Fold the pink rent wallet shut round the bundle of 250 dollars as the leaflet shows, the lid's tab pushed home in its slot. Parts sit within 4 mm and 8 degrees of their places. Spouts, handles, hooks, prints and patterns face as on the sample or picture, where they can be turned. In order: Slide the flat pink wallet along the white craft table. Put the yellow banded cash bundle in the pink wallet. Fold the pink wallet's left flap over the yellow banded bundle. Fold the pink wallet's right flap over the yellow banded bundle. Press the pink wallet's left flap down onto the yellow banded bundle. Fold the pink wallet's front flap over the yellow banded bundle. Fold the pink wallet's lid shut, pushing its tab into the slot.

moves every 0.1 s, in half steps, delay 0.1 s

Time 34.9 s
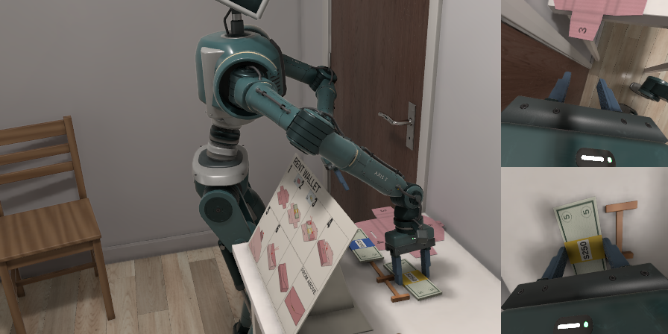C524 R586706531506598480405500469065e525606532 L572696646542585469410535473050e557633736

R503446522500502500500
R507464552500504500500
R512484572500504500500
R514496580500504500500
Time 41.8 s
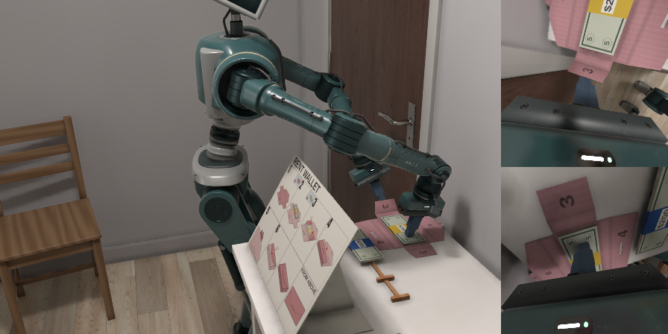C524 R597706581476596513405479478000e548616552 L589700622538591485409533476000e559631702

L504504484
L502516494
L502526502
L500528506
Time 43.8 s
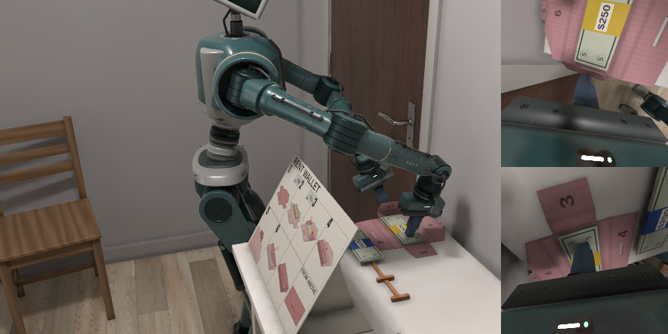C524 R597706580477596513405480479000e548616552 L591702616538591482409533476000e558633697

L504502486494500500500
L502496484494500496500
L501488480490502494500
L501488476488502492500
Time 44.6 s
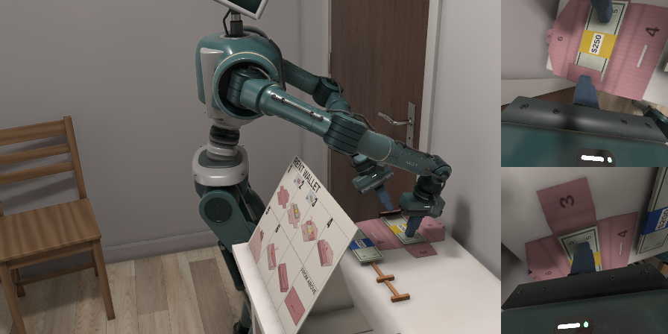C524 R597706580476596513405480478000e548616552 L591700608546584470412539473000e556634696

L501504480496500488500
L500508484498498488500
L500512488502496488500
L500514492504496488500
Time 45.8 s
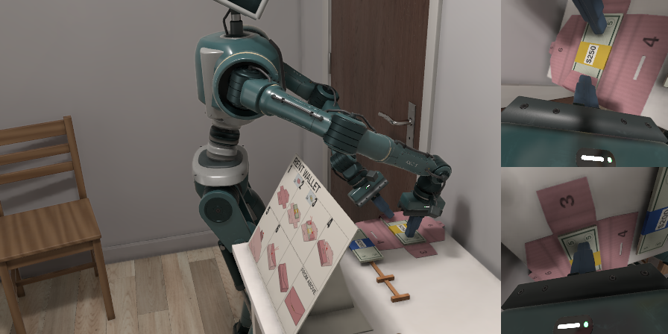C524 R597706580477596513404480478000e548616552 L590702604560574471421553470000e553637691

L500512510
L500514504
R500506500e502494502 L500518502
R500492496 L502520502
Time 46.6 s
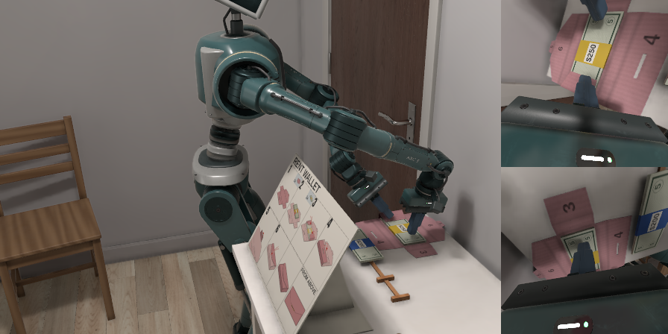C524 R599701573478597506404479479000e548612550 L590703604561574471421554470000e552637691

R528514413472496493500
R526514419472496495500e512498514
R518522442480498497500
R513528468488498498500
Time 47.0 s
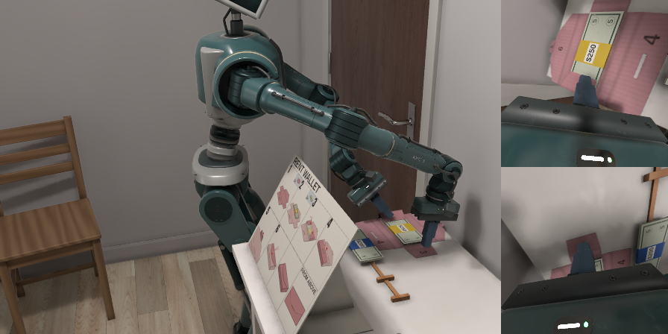C524 R604704556481597488404479480000e550613553 L590703604561574471421554470000e552638691

R506532486
R502530496
R500518502
R500512502
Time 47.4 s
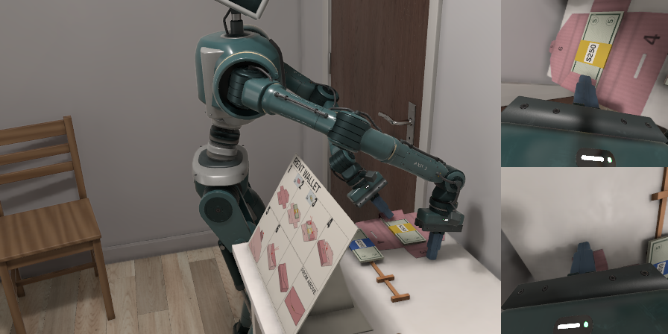C524 R605708554482597485404479480000e551616555 L590703604561574471421554470000e552638691

hold
hold
R498508508
R498504516
R497504520502500500500
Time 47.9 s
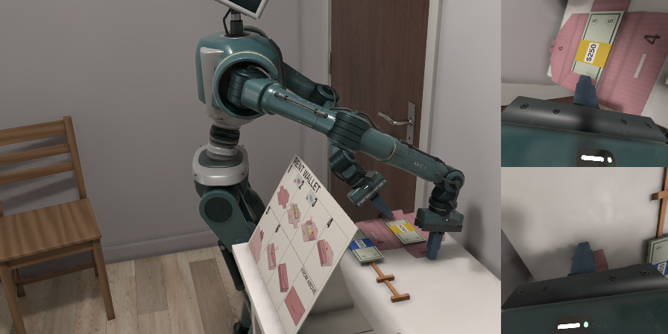C524 R604708556482597485404479480000e551616555 L590703604561574471421554470000e553638691

R498504514
R498504510
hold
R498500508
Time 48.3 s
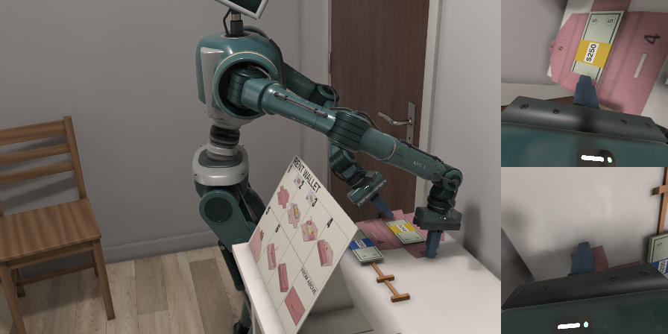C524 R604708556483597485404480480000e551615555 L590703604561574471421554470000e553638691

R498498508
R500494510
R500492512
R498488514
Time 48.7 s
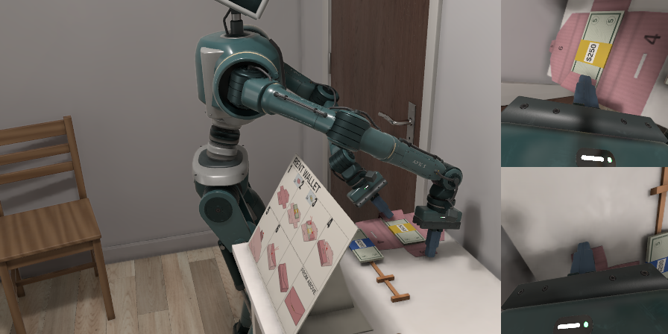C524 R604707556482597484404480480000e550615554 L590703604561574472421554470000e553637691

R498484516
R497480520
R496478516
R495480518
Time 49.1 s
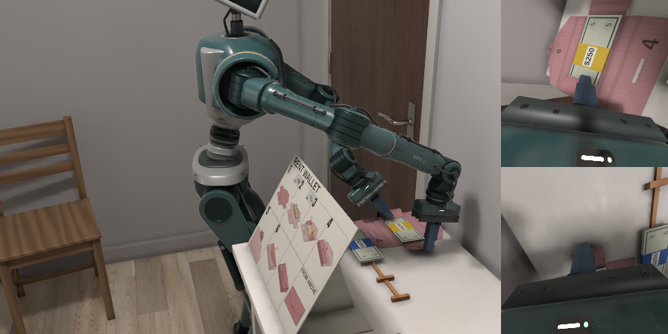C524 R603702559482597485404479480000e550612552 L590703604561574471421553470000e552638691

R497482520
R502492500e502490500
R505504480502500502500
R507518470
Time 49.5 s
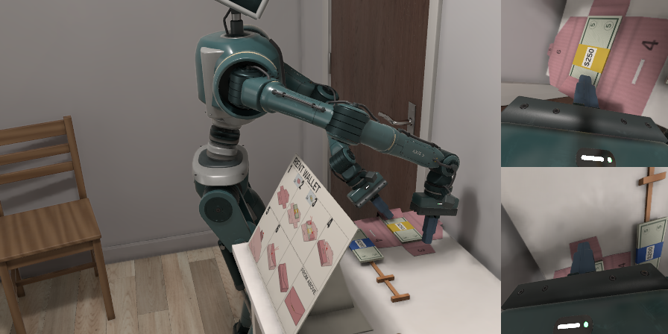C524 R604700560482597486404479480000e550610552 L590703604561574471421553470000e552638691

R507530470502500500500
R507534480502500500500
R504532492502502500500
R500520506502502500500
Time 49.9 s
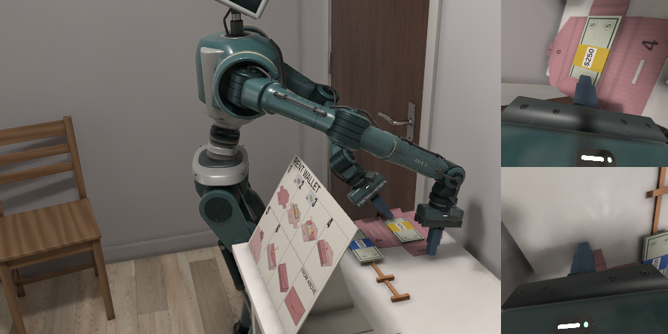C524 R604707555481597488404479480000e550615555 L590703604561574471421553470000e552638691

R498506516502500500500
R495490518
R496478516502500500500
R495474524
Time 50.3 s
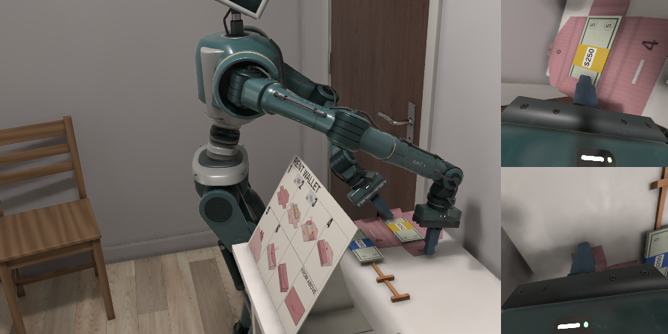C524 R603704560481598489404480480000e550614553 L590703604561574471421553470000e552638691

R493474532502500502500
R493484534502500502500
R495496530e504492502
R495506522e504496504
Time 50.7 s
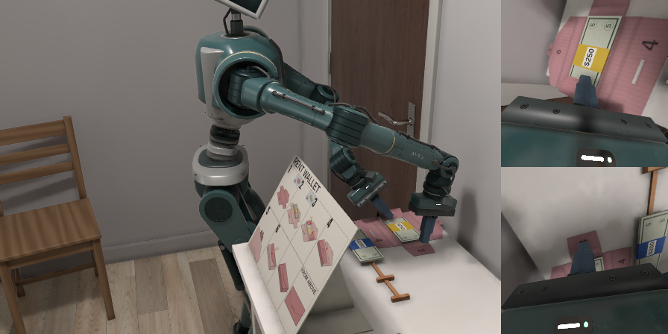C524 R602701566481598490404479479000e550611552 L590703604561574471421553470000e552638691

R498514512e504502506
R500520498
R504522490
R504524486
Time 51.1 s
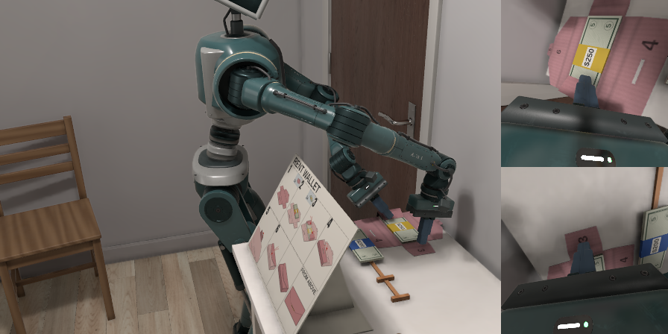C524 R602705566481598490404479479000e551613554 L590703604561574471421553470000e552638691

R504524490
R500518500
R500506510
R500498512
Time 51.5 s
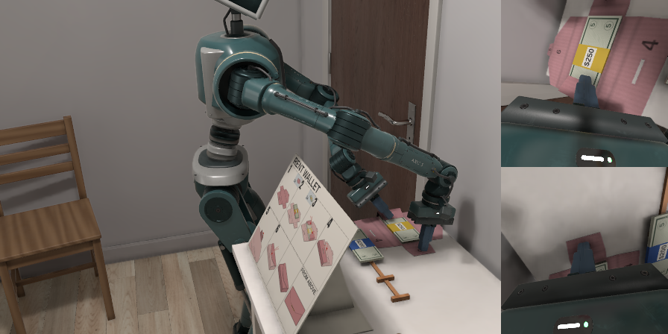C524 R602708565481598490404479480000e551615555 L590703604561574471421553470000e552638691

R500496510502500500500
R502492502
R502488502
R502488508
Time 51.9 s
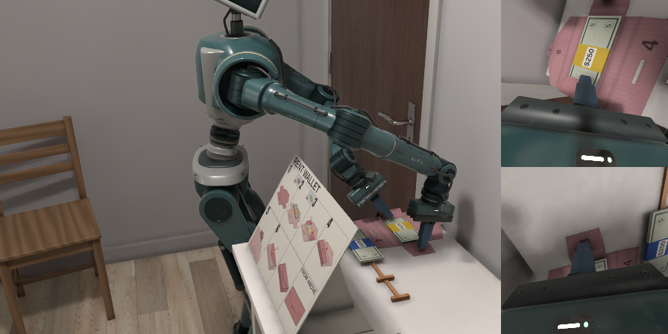C524 R602706567481598491404479480000e551614554 L590703604561574471421553470000e552638691

R502490510
R500494510
R500496512
R502498512
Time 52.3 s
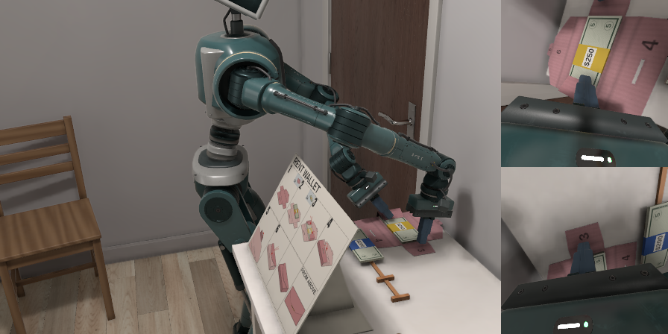C524 R602704569481598491404479480000e551613554 L590703604561574471421553470000e552638691

R502500512
R500502512
R500504512500502500500
R502500508498514500500
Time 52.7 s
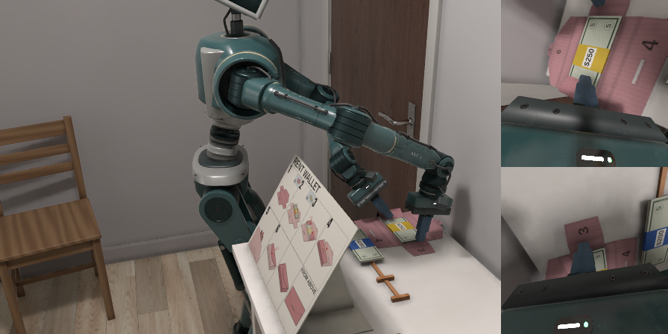C524 R602704572481598491404479482000e551613555 L590703604561574471421553470000e552638691

R502494506494530498500
R502492504494536496500
R502492504494536496500e504490500
R502494506494536498500
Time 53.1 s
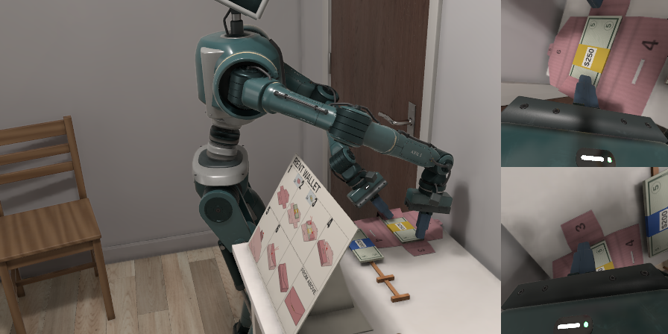C524 R602703573481598491402482506000e552612555 L590703604561574471421553470000e552638691

R500496508492536498500
R500498506492536498500
R502500506494536498500
R502500508494536498500
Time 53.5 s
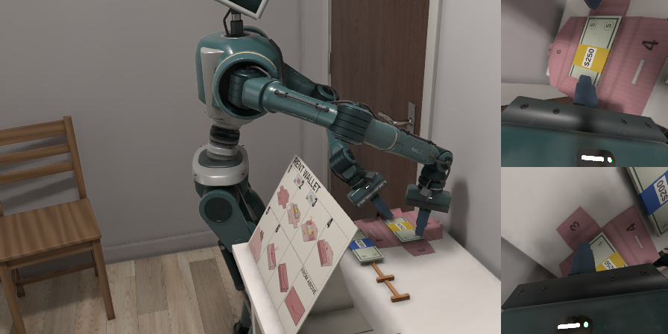C524 R602702575481598490407485533000e552611556 L590703604561574471421553470000e552638691

R502500508494536498500
R504500508494536496500
R502502508494536496500e508492506
R502502510494536498500e508494508
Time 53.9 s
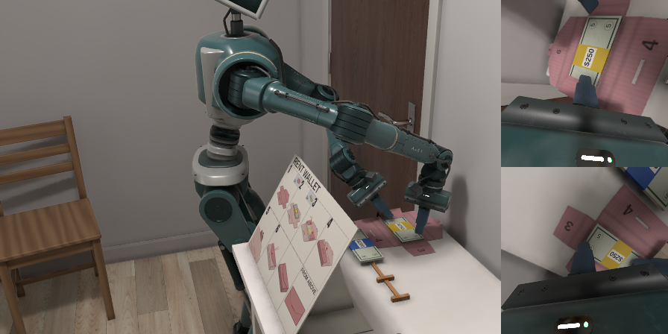C524 R603702577481598491420490559000e553611556 L590703604561574471421553470000e552638691

R504502510496536498500
R504504510496536498500
R504504510496536498500
R506506508496536500500
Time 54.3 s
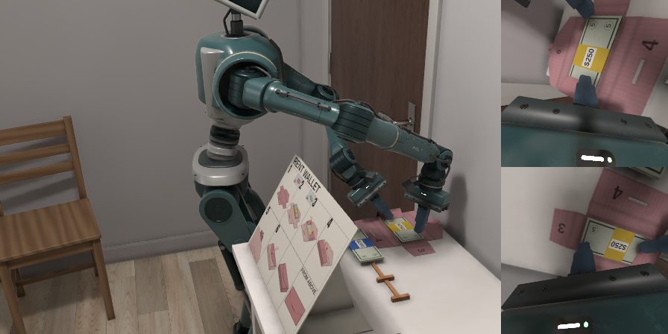C524 R603702579480598493442494581000e554611558 L590703604561574471421553470000e552638691

R506508506496536500500
R504510508496536498500
R502512508496536498500
R502514504496536500500
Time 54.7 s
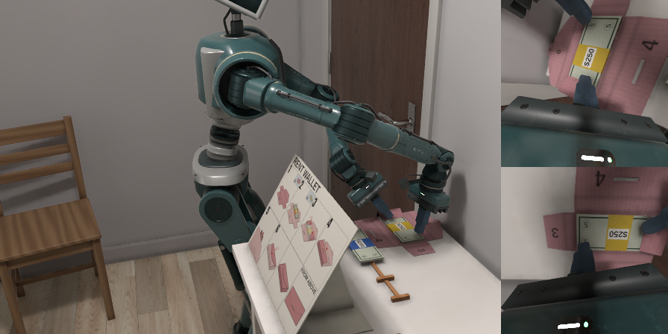C524 R604705581480598495466498594000e554613559 L590703604561574471421553470000e552638691

R502514502496532500500
R502510502496520500500
hold
hold
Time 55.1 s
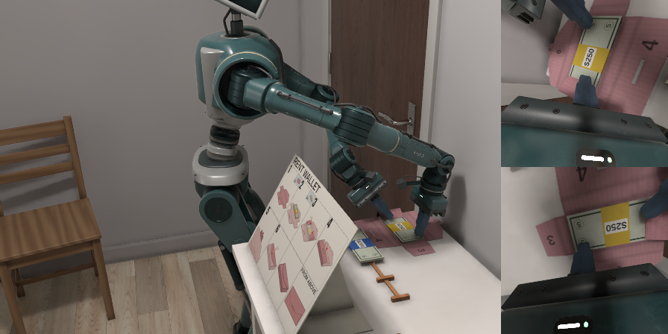C524 R604706581479598495479500598000e555615560 L590703604561574471421553470000e552638691

hold
R498488498e500486494 L502502504
R498478498e494478488 L502490502502500504540
R498482496502494498500e492484486 L504480498498502508540
R498492494502490498500 L504478494494504514540
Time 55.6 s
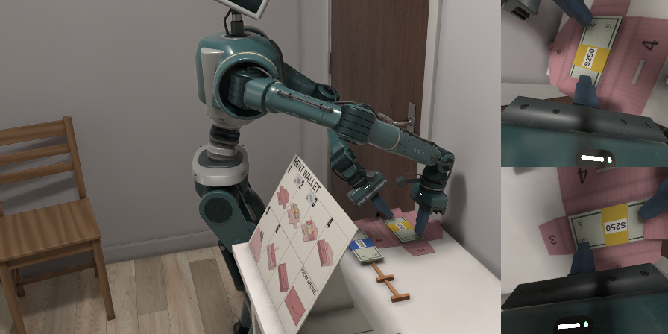C524 R604703581480598495478500597000e554612558 L590702604559575471420552470007e554636692

R500496494502488498500 L504480492492506516540
R500494492502486498500 L504482492489508518540
R500490486502476496500 L504490494489508520540
R501488482502468496500 L506498496489506520540
